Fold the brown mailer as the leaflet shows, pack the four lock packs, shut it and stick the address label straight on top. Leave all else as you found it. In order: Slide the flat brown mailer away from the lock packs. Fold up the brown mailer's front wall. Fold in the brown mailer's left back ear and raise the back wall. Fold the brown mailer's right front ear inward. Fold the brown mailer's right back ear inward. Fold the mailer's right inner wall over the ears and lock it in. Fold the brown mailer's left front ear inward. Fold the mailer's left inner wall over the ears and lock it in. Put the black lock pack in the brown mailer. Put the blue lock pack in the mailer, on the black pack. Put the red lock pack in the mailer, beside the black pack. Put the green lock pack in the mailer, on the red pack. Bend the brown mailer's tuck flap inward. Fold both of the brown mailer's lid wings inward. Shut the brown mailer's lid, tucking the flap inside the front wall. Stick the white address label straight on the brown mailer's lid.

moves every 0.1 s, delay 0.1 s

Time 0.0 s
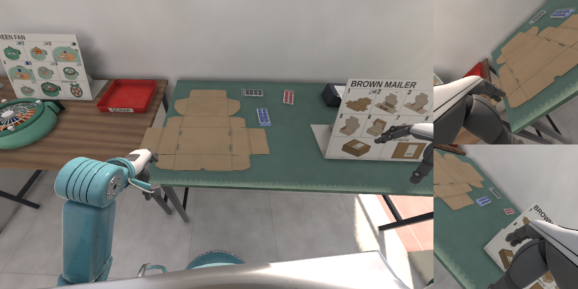C553 R616589307500600500491500600096t515488623i521606624m504606625e623580224 L454611305500600500509500400096t515512623i521394624m504394625e434613234

hold
Rm500498500
Ri498500500m500481499
Ri496500500m500456485
Ri495500500m501445462
Rm502460457
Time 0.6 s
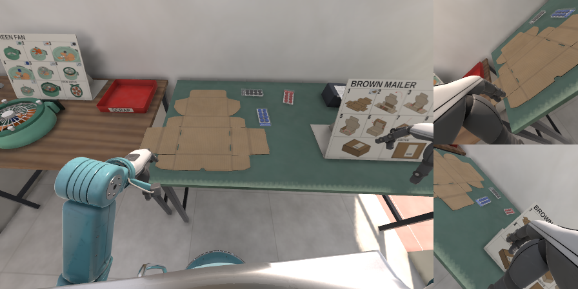C553 R616589307500600500491500600080t515488623i517606624m504560609e623580224 L454611305500600500509500400096t515512623i521394624m504394625e434613234

Ri498500500m502483470
hold
Rm500499494
Ri500499500m500500495 Lm500501500
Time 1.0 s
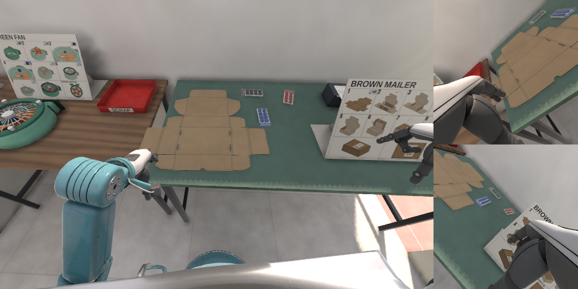C553 R616589307500600500491500600071t515488623i516605624m506543579e623580224 L454611305500600500509500400096t515512623i521394624m504394625e434613234

R488500503500495500500t500506501i500494501 L501497502500505500500t500494501i500506501m500506500e492498506
R469500508500488500500t500511501i500489501 L502493506500512500500t500489501i500511501m500512500e480495514
R456500511500483500500t500512501i500486498 L501490509500517500500t500489501i500512501m500512500e478493519
R453501512500481500500t500510499i499486492 L501489510500519500500t500487500i500512500m500512500e483493519
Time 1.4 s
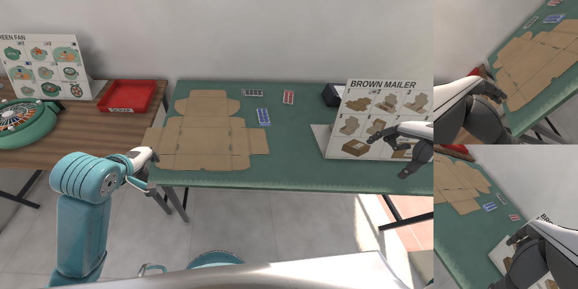C553 R605589310500600500476500597055t515498624i516593625m506544574e625579228 L455609307499600500495500400082t515502624i521405626m504405625e428611239

R453501512500480500500t500510493i500487484 L503489510500520500500t500488500i500511500m500512500
R453501512500481501500t500512486i501489486 L503489510500519499500t500488500i500511500m500512500
R452500512500481501500t500511484i501492491 L502489510500519499500t500488500i500511500m500512500
R452500512500481501500t501510489i501497497 L502489510500519500500t500497500i500502500m500501500e487491519
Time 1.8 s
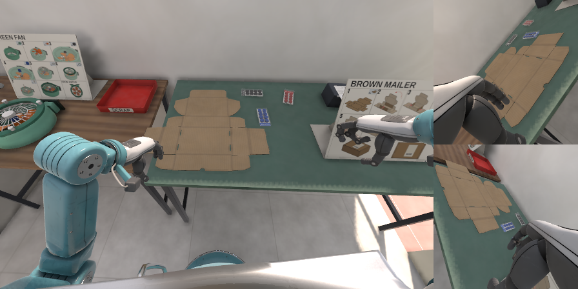C553 R585590315501600500450501587032t516513612i516576608m506544574e630571239 L456604311500600500467500406053t515487625i521420626m504420625e423608247

R455500511501482501500t500505494i500498499 L502490509500518500500t501487498i500508499m500504499e483489519
R461501510501484501500t500503498 L502491508500515500500t500498500i500504500m500504500e481488516
R466501509500486501500t500500499i500498500e499487531 L502491507500514499500t500501500i500501500m500502500e482487514
R464501510500485501500i500499500e484519537 L502491508500515499500t500491499i500507499m500504500e481485515
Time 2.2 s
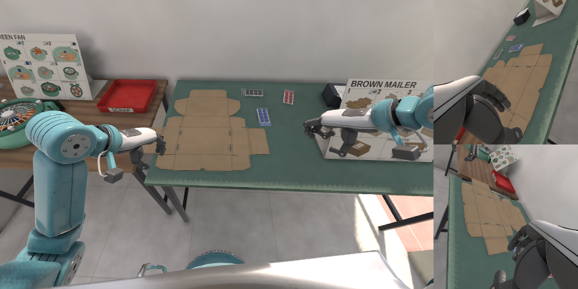C553 R570590319501600500433501574025t516518606i516575607m506544574e633560249 L457601315499600500448500415042t516481624i521425625m504423625e418604253

R456500512500482502500t500501500i500499500e472536545 L502491509500517500500t499500500i500501500m500501500e479483517
R451500513500481501500t501501500i500501500 L502490510500519500500t500497500i500503500m500502500e480481518
R451500513501481500500t500501500 L502489510500519499500t500504500i500497500m500500501e481479518
R452500512501481500500 L502488509500519499500t500503500m500500501e483479518
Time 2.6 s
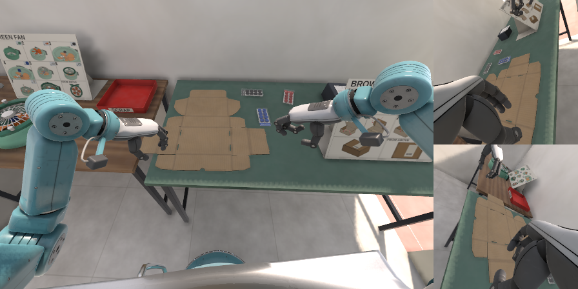C553 R549590324500600500415500552025t517519606i516574607m506544574e620573272 L458596319500600500425500433038t515479624i521427625m504425625e408595262

R453500512500481500500 L502489509500519499500m500499500e490481518
R453501512500481501500 L503489510500519500500m500500499
R454501511501482501500 L503490510500518500500e499484517
R469500507501487500500 L502492507500513499500e497488511
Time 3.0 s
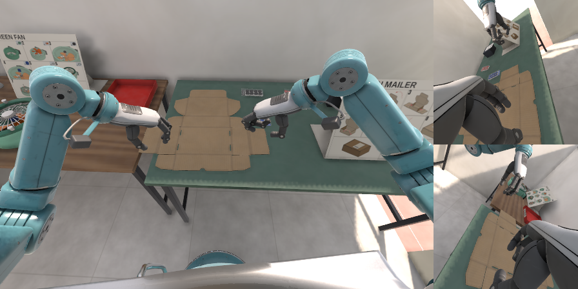C553 R532590328500600499404500530025t516519606i516575607m506544574e607576284 L459592322500600500412499453042t515482624i521425625m504425625e405589268

R487499503
hold
R501500500
hold
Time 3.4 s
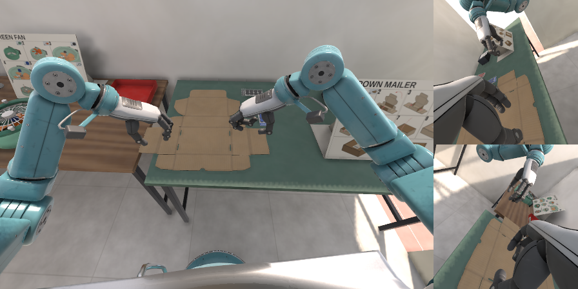C553 R526590330501600500402500522025t516519606i516575607m506544574e599577290 L459590324500600500408500461042t515482624i521425625m504425625e405586271

B497500498
B488500491
B477499484
B473499482
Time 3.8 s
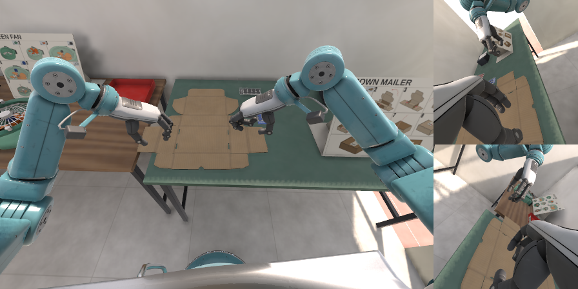C553 R526591330500600500402500522025t516519606i516575607m506544574e600577289 L459590323501600499408500461042t515482624i521425625m504425625e405586270

B480499487
hold
R499502504499500500500 L499502503500500500500
L499501502
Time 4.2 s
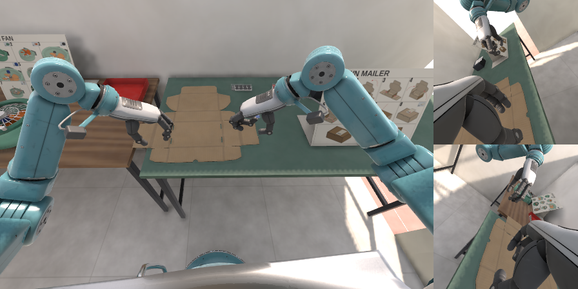C553 R526591330500600500402500522025t516519606i516575607m506544574e600577290 L459590323500600500408500461042t515482624i521425625m504425625e405586270

R500499499
hold
hold
hold
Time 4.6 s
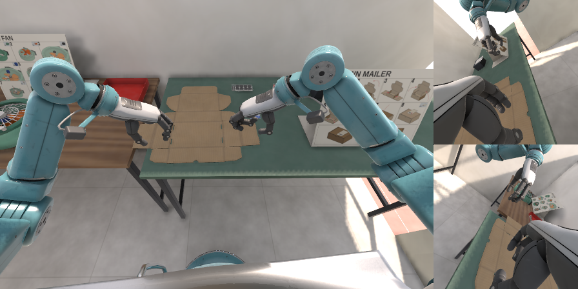C553 R526590330500600500402500522025t516519606i516575607m506544574e600577290 L459590324500600500408500461042t515482624i521425625m504425625e405586271

hold
hold
R500503500 L500503500
R500510501e502507502 L500510501e491503501
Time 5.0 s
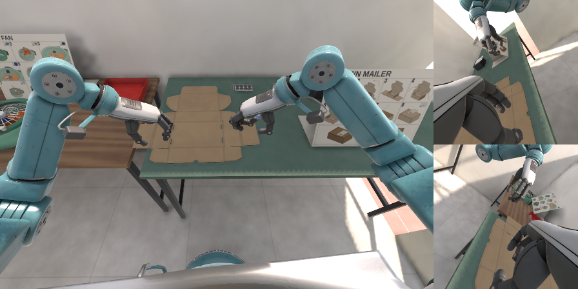C553 R526590330500600500402500522025t516519606i516575607m506544574e600577290 L459590324500600500408500461042t515482624i521425625m504425625e405586271

R500519501e504516504 L500519501e485508502
R500525501499500500500e505522504 L500525501499500500500e484514502
R500527501e505522503 L500527500e486516501
R500525500e505522503 L500525499e488516501
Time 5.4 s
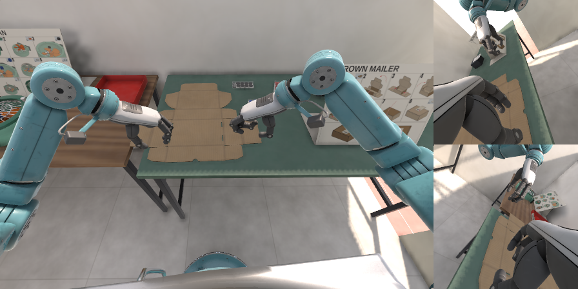C553 R526592327500600499402500522025t516519606i516575607m506544574e601575288 L459592321500600499408500461042t515482624i521425625m504425625e400582268

R500521499e504520504 L500521499e489515502
R500513499e504517506 L500513500e489511505
R500505499501500500500e503509506 L500505500501500500500e491504505
hold
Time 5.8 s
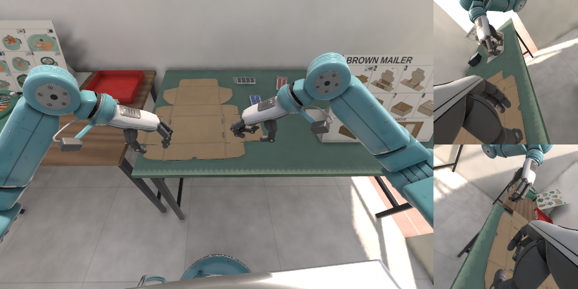C553 R527591324500600499402500522025t516519606i516575607m506544574e603575286 L459591317500600500408500460042t515482624i521425625m504425625e396579266

L500499499
R500500500
hold
hold
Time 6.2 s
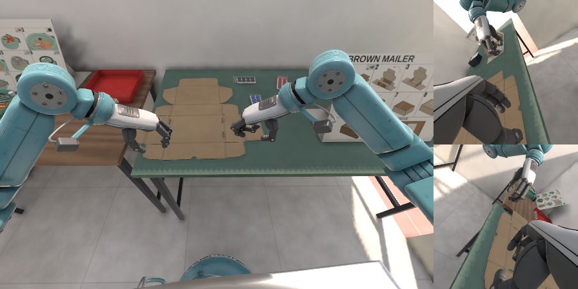C553 R527590323500600500402500522025t516519606i516575607m506544574e604575287 L459590317500600500408500461042t515482624i521425625m504425625e394579266

R500504511500504501500 L496503511500496499500
R501510529500511503500 L490508527501489498500
R501515542501516504500 L485511538501484497500
R501516545502518503500 L484512541502482497500
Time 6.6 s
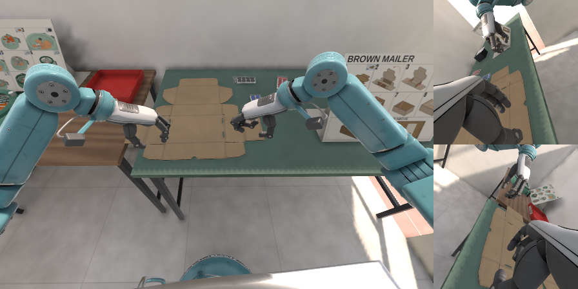C553 R527593334497600500406497535025t516519606i516575607m506544574e602576287 L456592326502600501414503449042t515482624i521425625m504425625e395579266

R501516545502518503500 L485512541502482497500
R502516545503517503500 L485512541503482498500
R501516546503517503500 L484512542503482498500
R501516546503518503500 L484512542503482498500
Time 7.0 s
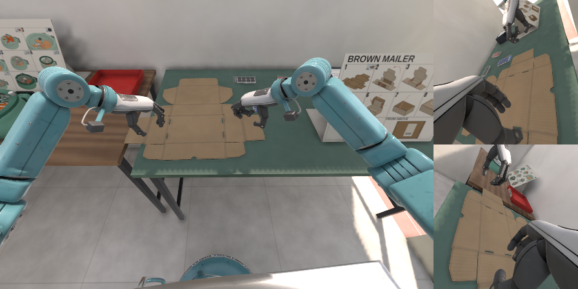C553 R527599350494600504416493554025t516519606i516575607m506544574e598578289 L450597342505600504428507431042t515482624i521425625m504425625e397580268

R501516545503518503500 L484512541503482498500
R501516545504518503500 L485511541504482498500
R501515545504517503500 L485511541504482499500
R500515545504517502500 L485512541504482499500
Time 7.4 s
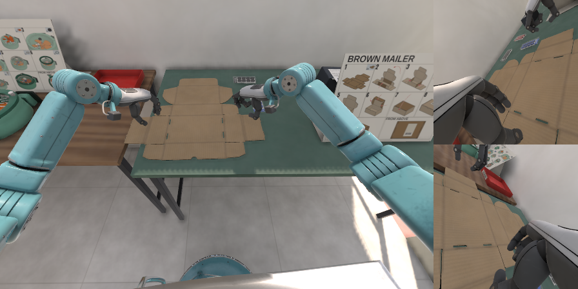C553 R527606369491599509433487573025t516519606i516575607m506544574e590580292 L444602359507599509449512415042t515482624i521425625m504425625e402581272

R500516545505518502500 L486512542504482499500
R500516545505518502500 L486511542504482499500
R501515545505518502500 L485511541504483499500
R500515545505518501500 L485511541504482500500
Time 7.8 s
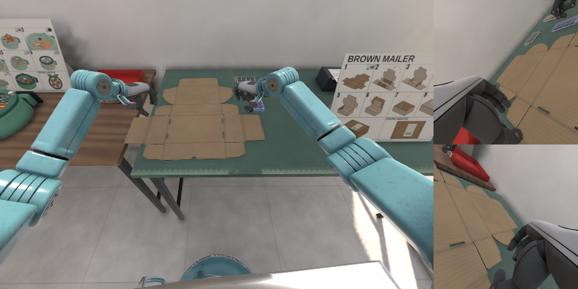C553 R528613391491598517457481588025t516519606i516575607m506544574e576578298 L437607379505599516475517405042t515482624i521425625m504425625e411579280

R500521533504513501500 L485511542505482500500
R500530516502506500500 L486511542505482500500
R501531504 L490518531504487500500
R500521500 L496528515502493501500
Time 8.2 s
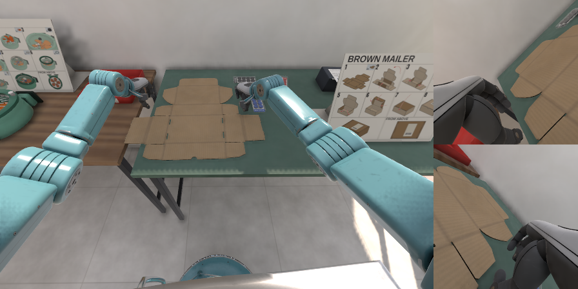C553 R528624400492598520467478592025t516519606i516575607m506544574e566576301 L431613395502598521497521402042t515482624i521425625m504425625e423572289

R499513500 L499530503
R499511500 L500521500
R500508500 L500513500
Rt501501500 L501510501
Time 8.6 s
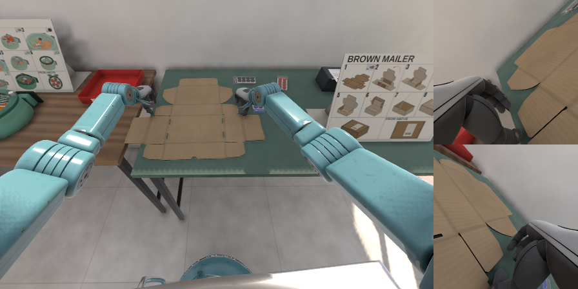C552 R528627400492597521467478592025t516519606i516575607m506544574e564576301 L430622396500598522499522402042t515482624i521425625m504425625e427572290

R502507495 L502509495
R504507486 L505506485
R505507479t501499501 L507506477
R506507477t501497501 L509505474t501504501
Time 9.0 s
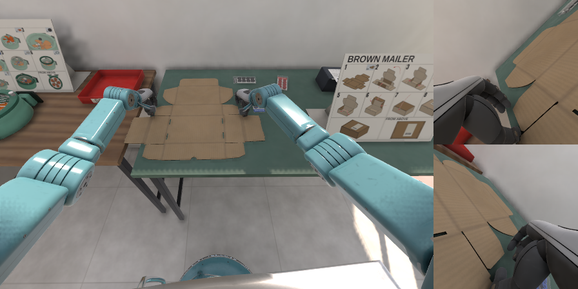C552 R529627396493598521467478592022t516522606i516575607m506544574e569581298 L432624391500597523499523403037t515477623i521425625m504425625e423579285

R507507477t501496501 L509504474t501506502
R507507477 L509504474t501508502
R507507478t501496501 L508505475t501509502
R508507481t501496501e519511485 L509505476t502509501
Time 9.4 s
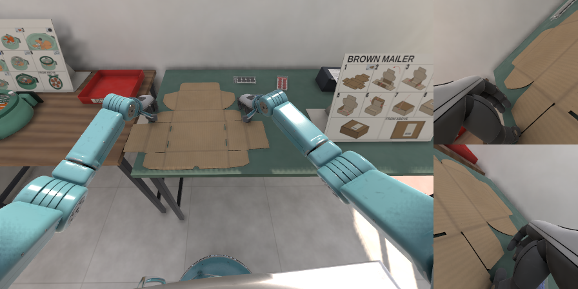C552 R531627387493598521467478592023t516521606i516575607m506544574e577587291 L436623381500597523499523403037t514477624i521425625m504425625e418588276

R508507482t501496501e518509485 L509506478t502510501
R509507482e517509485 L509506478
R509507482t501496501 L508506478t503510501
R509507482 L508506478t503511501e492509484
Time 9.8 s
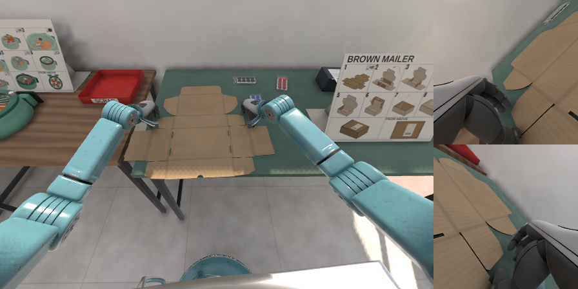C552 R534627380492598521467478592024t516520606i516575607m506544574e584590286 L439623372500597523499523403039t514479624i521425625m504425625e416593269

R507507486 L507506483e494506488
Lt503511501
R504505501t501497500 L499504500
R508502508 L493502506
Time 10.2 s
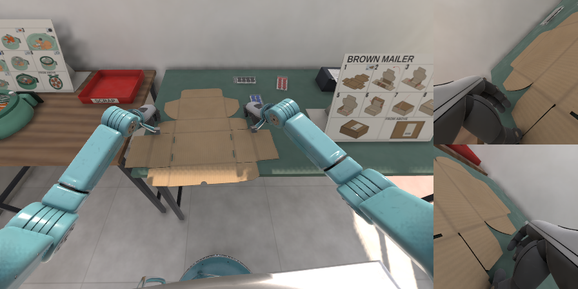C552 R536627377492598521467478592025t517519607i516575607m506544574e586591284 L440623368500597523499523403041t515481624i521425625m504425625e414594267

R509494509 L491494507
R506484506 L493485505
R502481502t500501500 L497482502t498499499
Rt500502500 Lt498493499
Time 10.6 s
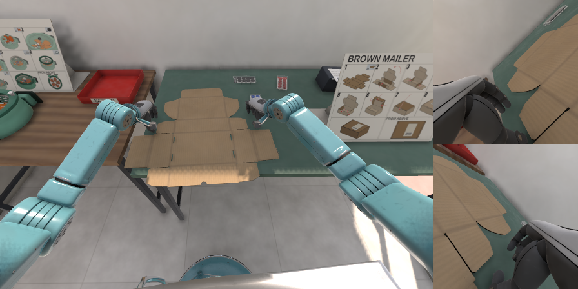C553 R538623379493598521467478592027t518517607i516575607m506544574e587589285 L438619370500598522499522402050t518490625i521425625m504425625e413592269

Rt499502500 Lt498493499
Lt499495500
Rt499501500
R498497497 L502498499500502500500
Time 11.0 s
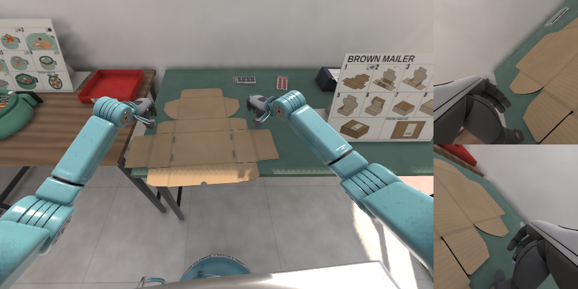C553 R539622380492598521467478592025t517519607i516575607m506544574e588588286 L438618370500598522499522402042t516482624i521425625m504425625e412591269

R492486487502499501500 L508491497499506500500
R486476475504497502500 L514484494498511500500
R480475464506496502500 L518487492498515500500
R477482458506496502500 L519494492497517500500
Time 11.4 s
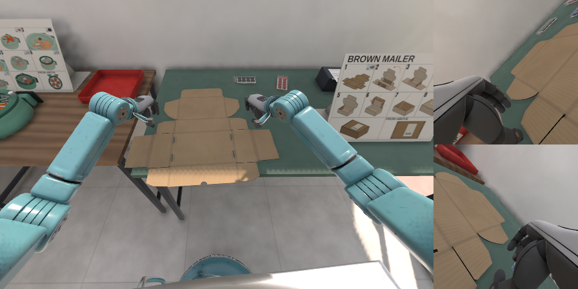C553 R533613370490596526465472589025t517519607i516575607m506544574e591591281 L443613368503598520486520403042t516482625i521425625m504425625e411589270

R475486455506495503500 L519498493497518500500
R475488455506495503500 L519499493497519501500
R475490454506495503500 L520499492497519501500
R475494454506495503500 L520499492497519501500
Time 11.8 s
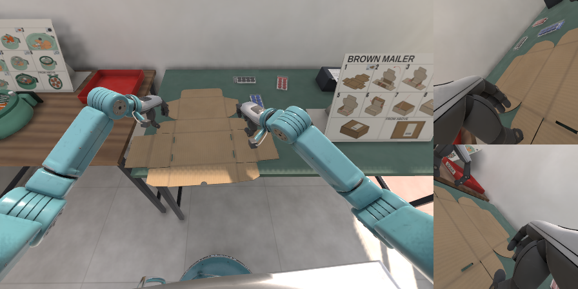C553 R523608352484593534460462584025t517519607i516575607m506544574e593597271 L451612364506599514460516410042t516482625i521425625m504425625e410586273

R475499454506495503500 L520499493497519501500
R475505454506495504500 L520500493497518501500
R475511455506495504500 L520500492497518502500
R475514456506495504500e496514463 L520500492497518502500
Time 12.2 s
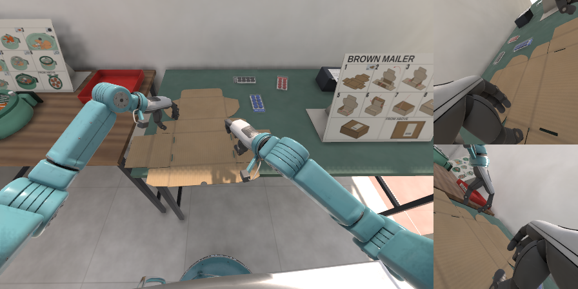C553 R513609335478589540457454578025t517519607i516575607m506544574e592602261 L459612362507599509439512421042t516482625i521425625m504425625e411584275

R475516456506495503500e495511461 L520499492498518502500
R476517455506495504500e494510458 L521500492498519502500
R476517455506495504500e492509455 L520499492498519502500
R478516460505495504500e491506458 L520500492498518503500
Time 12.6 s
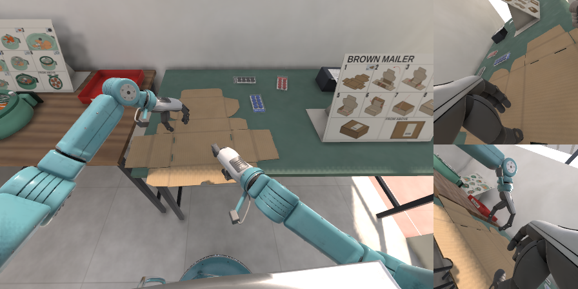C553 R501616314469583547455444569025t517519607i516575607m506544574e589608240 L468612357506600504418507443042t516482625i521425625m504425625e416580281

R486509476 L520499492498518503500
R495504491 L521499492498518503500
L521500493498519503500
L518505493499517503500
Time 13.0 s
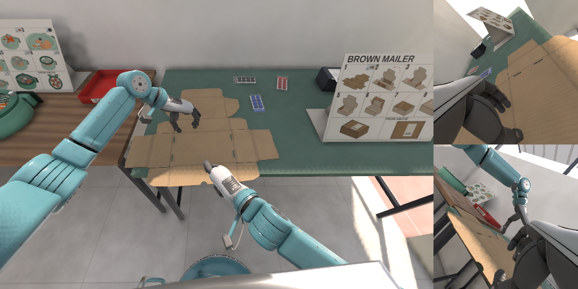C553 R498618308466581548454441567025t517519607i516575607m506544574e587609233 L476612354502600501407502464042t516482625i521425625m504425625e420578285

L511520495500510501500
L504533498500503500500
L500530500
L500518501
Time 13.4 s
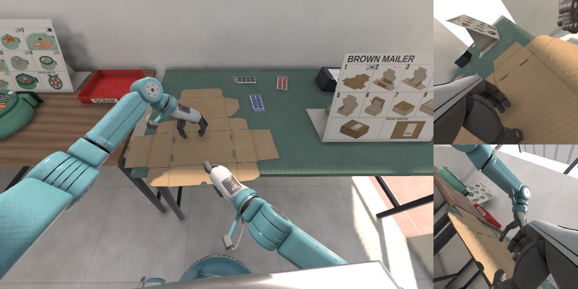C553 R498618308466581548454441567025t517519607i516575607m506544574e587609233 L480621353500600500403500476042t516482625i521425625m504425625e426578286

L500513500
L500511500
L499510499
Lt499498500
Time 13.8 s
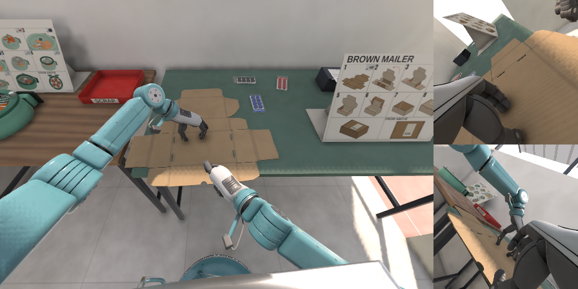C552 R498618308466581548454441567025t517519607i516575607m506544574e587609233 L480624354500600500403500476043t516483624i521425625m504425625e427579286

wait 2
R500500501 Lt500495499i500503500m500501500
Lt500492499i500505500m500502500
R500500502
R500500503 L499509499m500502500
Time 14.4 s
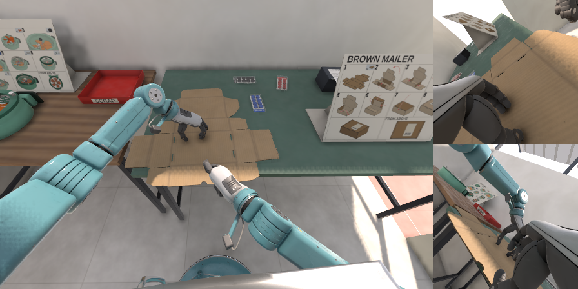C552 R498618308466581548454441567025t517519607i516575607m506544574e587609233 L480624353500600500403500475042t516483624i521425625m504426625e427579286

Li500504500
Lt500494500i500503500
Lt500496500i500501500m500499500
hold
R500503501 L499510499t500498500m500498500
R500513501 L499512499i500500499
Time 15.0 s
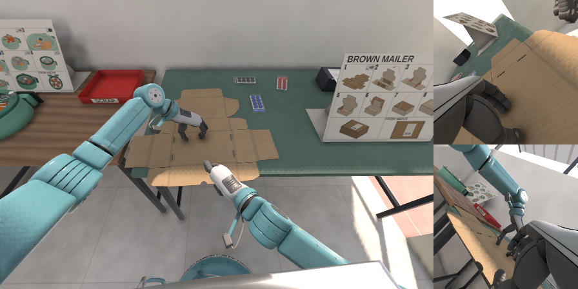C552 R498618309466581548454441567025t517519607i516575607m506544574e587609234 L480624353500600500403500475040t515481624i521426625m504426625e427579286

R500524501 L499515499i500499500
R500529502 L499518499t500498500
R500526504 L498520499t500497500i500500501
R499516510 L498521499t500495500i500501500m500501500
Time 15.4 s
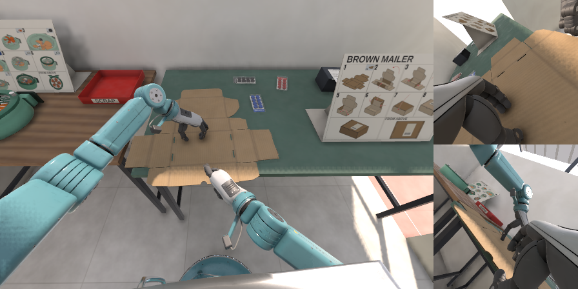C552 R498626309466581548454441567025t517519607i516575607m506544574e587609231 L480624354500600501403500476041t516482624i521427625m504426625e427579287

R499507516
R499501520
R499498519
R499491513499500499500
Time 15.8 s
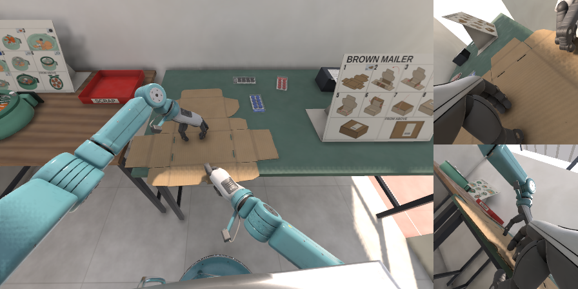C552 R497630314466581548454441567025t517519607i516575607m506544574e585610234 L480624354500600500403500476041t516483624i522427625m504426625e428579287

R499485507498500498500
R499482506495500497500e505497524
R499481508493500496500
R499478515494500495500
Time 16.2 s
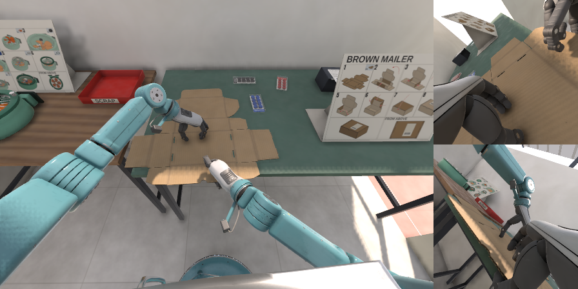C552 R497624318469584544452446569026t517518607i516575607m506544574e586609245 L480624354500600500403500476041t516483624i522427625m504426625e428579287

R499476522495501496500t500502498
R501477529494503497500t499503498
R503483533494505496500t498504498
R507492535493508496500
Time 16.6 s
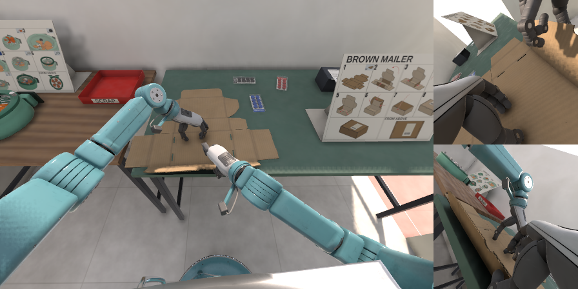C552 R497616324474588539451453574026t519518607i516575607m506544574e583608255 L480624354500600501403500476041t516483624i522427625m504426625e428579287

R512500535492512495500
R514509533490513494500t496503499
R512513528489511494500
R508511517492506496500
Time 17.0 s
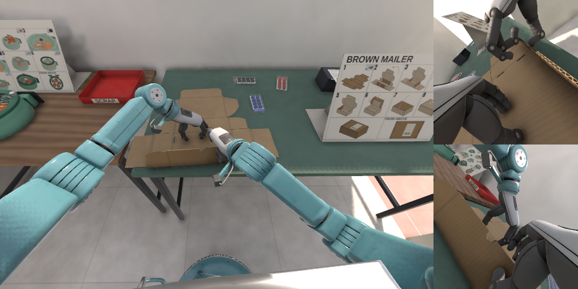C552 R502616337486595529461468586024t518520606i516575607m506544574e575606267 L480624354500600501403500475041t516483624i521427625m504426625e428579287

hold
hold
R501503504500501500500t498501500
hold
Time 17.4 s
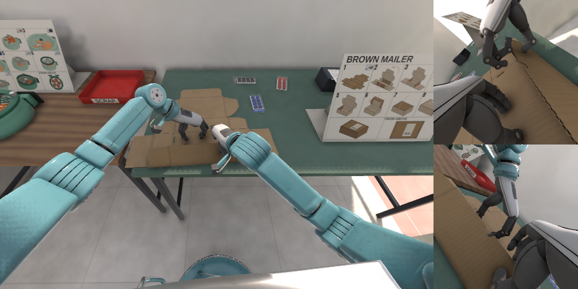C552 R503618339489596525463473589024t517520605i516575607m506544574e574606268 L480624354500600501403500475041t516483624i521427625m504426625e428579287

hold
R501504504499500500500t498500500i500501500
R500505506495501498500t495493505i499506504
R500507509489503496500t494488511i499509509
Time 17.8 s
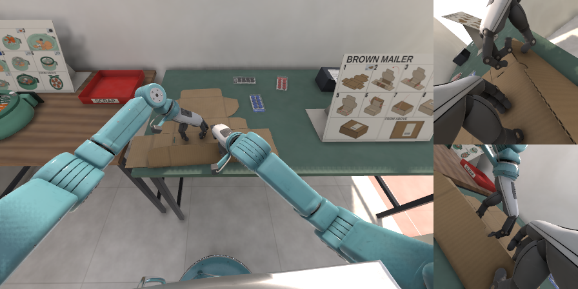C552 R503618339489596524464473589024t516520606i516575608m506544574e573605269 L480624354500600501403500475041t516483624i521427625m504426625e428579287

R499507510486503495500t492487511e487490522
R499507509486503495500t495491506i500504504e491487525
R500507508486503495500t496495503i500501501e494484526
R500507508486503495500t498499502e495482526
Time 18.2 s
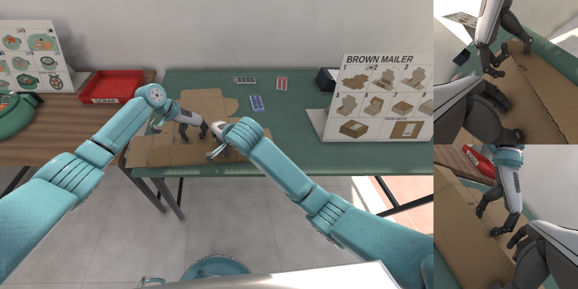C552 R503619341496600509466490594044t510505617i515584616m506544574e569602276 L480624354500600501403500475041t516483624i521427625m504426625e428579287

R500507508486503495500t499502501e495481525
R501508507487503495500t500504500e495483522
R502507502490502496500t502505499e499488514
R502505496493501498500t503506499e503493508
